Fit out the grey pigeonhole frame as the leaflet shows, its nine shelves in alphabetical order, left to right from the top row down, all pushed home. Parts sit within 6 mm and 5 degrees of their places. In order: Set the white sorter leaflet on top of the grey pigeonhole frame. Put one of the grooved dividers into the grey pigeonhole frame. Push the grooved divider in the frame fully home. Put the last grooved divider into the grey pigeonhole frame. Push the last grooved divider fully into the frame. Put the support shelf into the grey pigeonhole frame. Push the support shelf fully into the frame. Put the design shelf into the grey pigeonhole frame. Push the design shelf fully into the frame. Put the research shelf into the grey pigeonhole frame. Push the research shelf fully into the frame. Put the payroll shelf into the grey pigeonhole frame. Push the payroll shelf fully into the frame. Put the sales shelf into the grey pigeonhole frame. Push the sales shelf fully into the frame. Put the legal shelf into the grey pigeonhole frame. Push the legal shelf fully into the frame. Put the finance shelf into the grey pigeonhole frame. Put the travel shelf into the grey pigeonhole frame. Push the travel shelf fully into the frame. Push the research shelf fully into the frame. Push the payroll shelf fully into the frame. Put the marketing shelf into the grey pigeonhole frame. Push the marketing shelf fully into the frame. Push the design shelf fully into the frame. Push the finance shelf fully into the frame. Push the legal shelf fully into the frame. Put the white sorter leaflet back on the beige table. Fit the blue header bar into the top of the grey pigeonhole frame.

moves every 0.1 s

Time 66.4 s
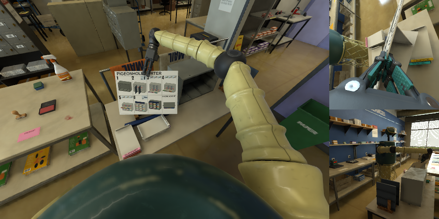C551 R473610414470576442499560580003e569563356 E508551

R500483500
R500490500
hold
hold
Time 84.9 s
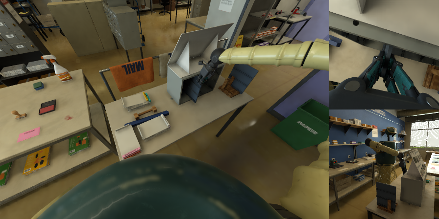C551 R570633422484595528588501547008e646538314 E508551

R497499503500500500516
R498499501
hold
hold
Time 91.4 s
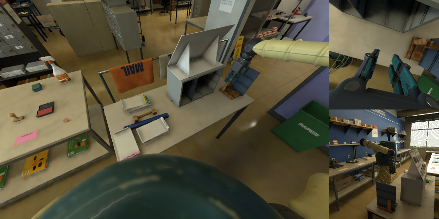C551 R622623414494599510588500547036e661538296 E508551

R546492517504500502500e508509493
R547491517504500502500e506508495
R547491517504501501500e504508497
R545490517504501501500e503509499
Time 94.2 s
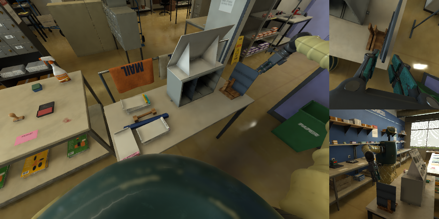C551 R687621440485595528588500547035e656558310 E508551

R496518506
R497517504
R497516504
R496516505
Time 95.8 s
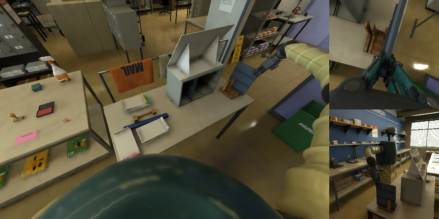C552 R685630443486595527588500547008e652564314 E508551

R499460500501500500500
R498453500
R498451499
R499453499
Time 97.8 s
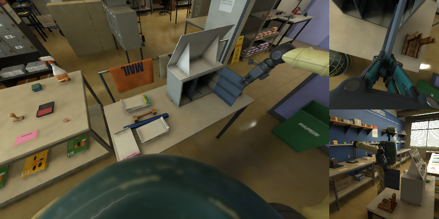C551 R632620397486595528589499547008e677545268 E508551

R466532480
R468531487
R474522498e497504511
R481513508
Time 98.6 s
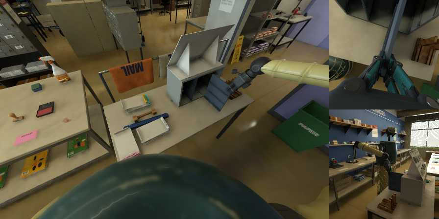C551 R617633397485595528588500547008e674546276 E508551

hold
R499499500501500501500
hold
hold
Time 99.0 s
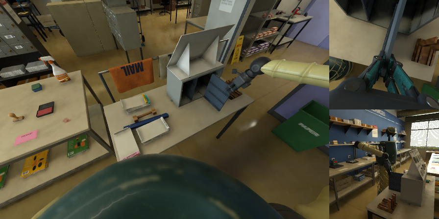C551 R616633397485595528588500547008e674546276 E508551

R497498503
R495498507
R494499509
R494499509501500501500
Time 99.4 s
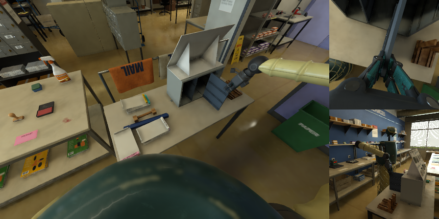C551 R615633400485595528588500547008e673545279 E508551

R495498508
R495498507
R496498505
R498498502
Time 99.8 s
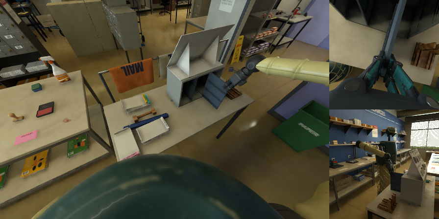C551 R613633403484595529588501547008e671545282 E508551

hold
hold
hold
R494498510
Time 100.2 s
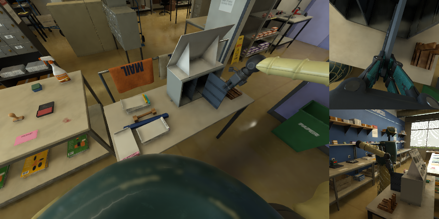C551 R613633404484595529588501547008e671545282 E508551

R488498521e488500523
R481498532e482499532
R479499536e479499535
R479498537501500500500e476500537
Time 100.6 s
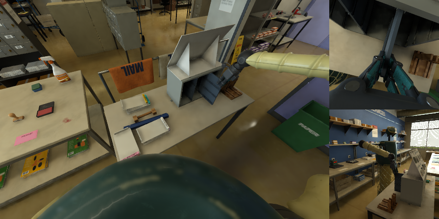C551 R607633416484595528588501547008e664544295 E508551

R480498535e476500534
R483499529e480501527
R488498521e486502519
R492498513e491502512
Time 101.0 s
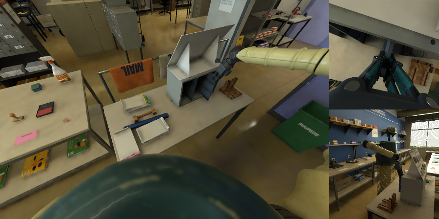C552 R600633429484595527588501547008e655544307 E508551

R495499508e494501508
R497499505e496501506
R498499503500500500516e498501503
hold
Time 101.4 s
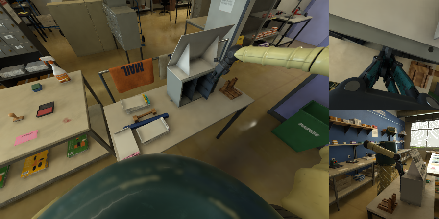C551 R598633432484595527588501547008e653545310 E508551

R499499500
hold
R500500498
R504501489501500500500
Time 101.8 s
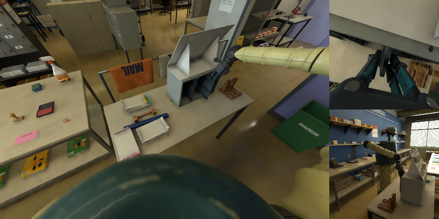C551 R598633432484595528588501547024e653545310 E508551

R509502479
R514502471502500500500
R514503468502500501500e523502470
R507502474e518503476
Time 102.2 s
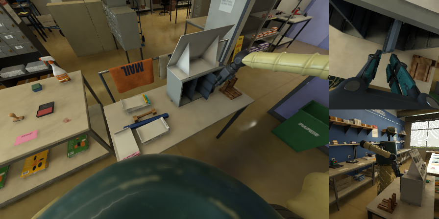C551 R603634421484594531588500547024e661544299 E508551

R498502483500500500500e509501487
R490501497
R486500508
R485499519500500500500
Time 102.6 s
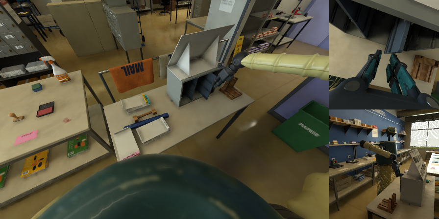C551 R601635418484594531588500547024e662544298 E508551

R485500526
R485500527
R486499523e485504520
R490499516
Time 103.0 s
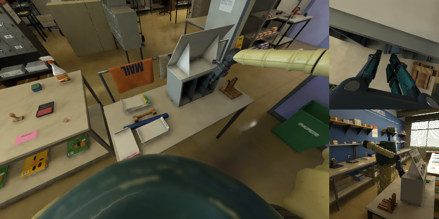C551 R594635430484594530588500547024e654544308 E508551

R493499511
hold
R498499502
hold
hold
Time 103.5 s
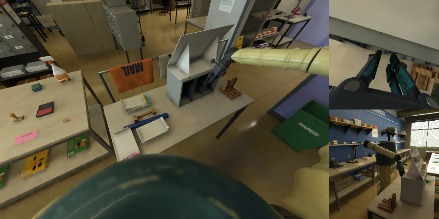C551 R593635432484594530588500547024e652544311 E508551

R503495492501500500514
R506491481500499500500
R499492471499496500500
R487496465499493499500e513497483
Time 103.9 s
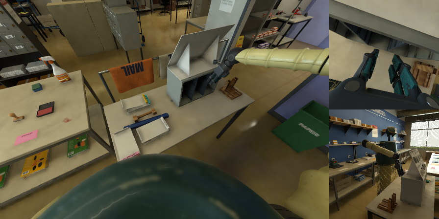C551 R593632422483594530587500550038e656542305 E508551

R474500462498490499500e509499488
R465504461497487499500e504497493
R461505461497486498500e500495498
R460505462498487498500e498496501
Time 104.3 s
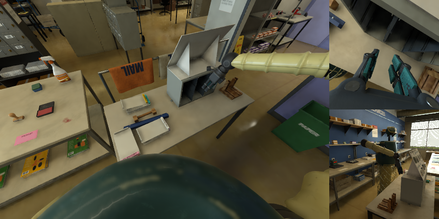C551 R579634405481595524576499565038e659541301 E508551

R458505462497487498500e494494505
R458506463497487498500e492495508
R458507464497487498500e491496510
R458507464498487498500e488495512
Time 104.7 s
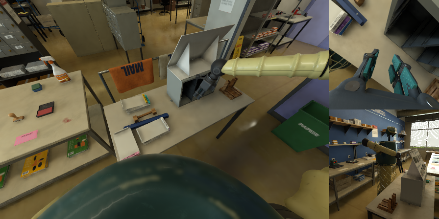C551 R560637389480597517562499579038e656538304 E508551

R458506464498487498500e486494514
R458506465498487498500e484495516
R457507465498487498500e482495518
R458507465498488498500e478495520
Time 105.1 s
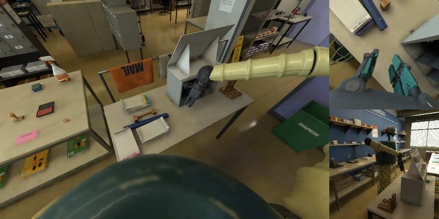C551 R541640374481598511545499589038e648535311 E508551

R458507465498488498500e476494521
R458507465498487498500e473495523
R458507465499487498500e470496524
R458507465499488498500e469495524
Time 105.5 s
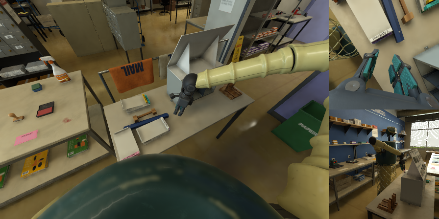C551 R523643359484598506527499596038e636532321 E508551

R458507465499488498500e464496525
R458506466499488497500e461496526
R458506466499488497500e458497526
R458507466499487498500e455497524
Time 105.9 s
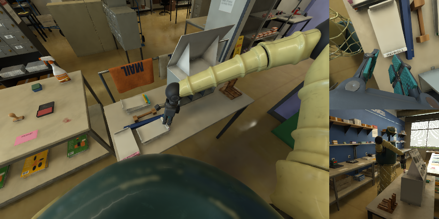C551 R507646345487599502512499599038e619531333 E508551

R459508465500487498500e452499523
R459507465500488497500e449501523
R458507466500488497500e446502522
R459508466500487498500
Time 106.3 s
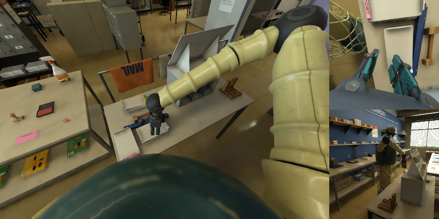C551 R486650328492600500490499599038e596530343 E508551

R459508466500487498500
R459509466500487498500e442506514
R459510465500487498500e439510511
R459511466500488498500e438509508
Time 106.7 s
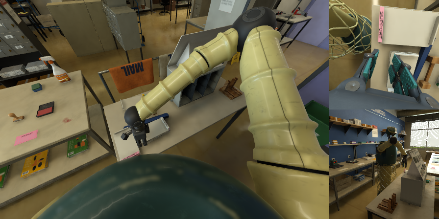C551 R468654313496600499470500595038e569532349 E508551

R460512467501488498500e438510505
R462514468501488498500e440512502
R470515474501490498500e451513500
R480515483501492499500
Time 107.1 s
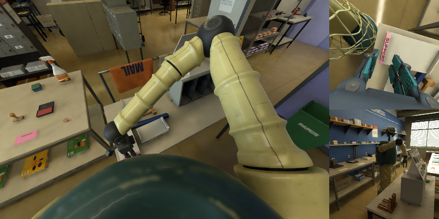C551 R453660301500600500455500589038e543537351 E508551

R490513491
R497510497500499500500
R499507499
R499505500
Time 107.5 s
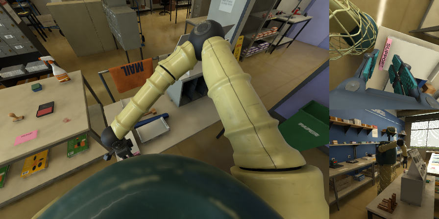C551 R451664299500600501453500588038e536540350 E508551

hold
hold
hold
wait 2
R501501500
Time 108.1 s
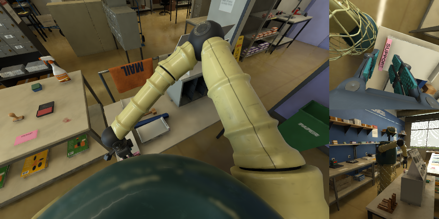C551 R451665299500600501453500588038e536540350 E508551

hold
hold
hold
R501510500
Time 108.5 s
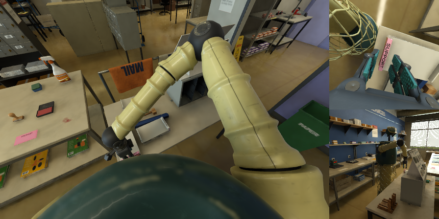C551 R451666300500600501453499588038e536540351 E508551

R501520500500500500492e496515504
R501521500
R500517501
R500515500
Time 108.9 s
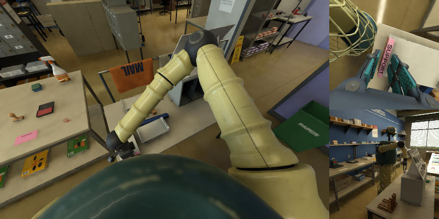C551 R451675300500600500453500588030e534546352 E508551

R500512499
R500507500
hold
hold
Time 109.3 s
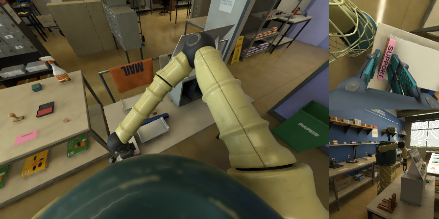C551 R451677300500600501453499588030e532548352 E508551

R500502500500500500470
hold
hold
hold
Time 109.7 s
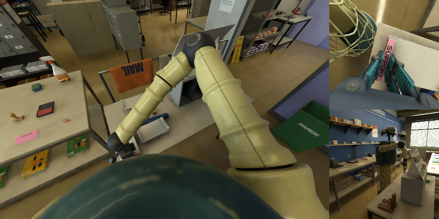C551 R451677300500600501453499588014e533548352 E508551

hold
hold
R502490501e506495500
R505479503e515487500
R517475509e528480500
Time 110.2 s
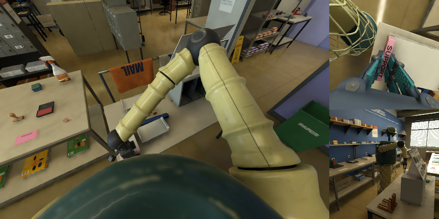C551 R453671301500600500453500588014e536545352 E508551

R531477514e540478500
R541482520e549480499
R546488522e553483498
R547492522e554486496
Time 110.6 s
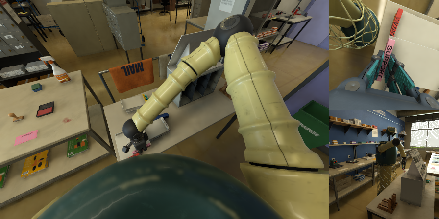C551 R469665308499600500453499588014e557537351 E508551

R548495523e554487493
R548497523e553489491
R548498523e553490489
R548499523e552492487
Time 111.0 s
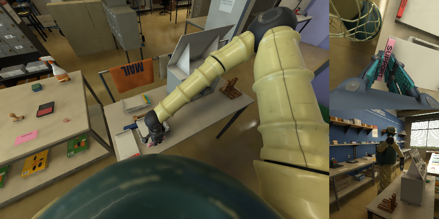C551 R490663318499600500453500588014e581532347 E508551

R548501522e551493485
R548502523e550494483
R547502523e548495481
R547502523e547496479
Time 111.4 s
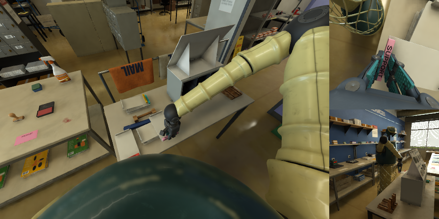C551 R515664329499600500453500588014e604530340 E508551

R548504522e544498478
R548505523e542499477
R548504523e541500475
R547505522e539501475
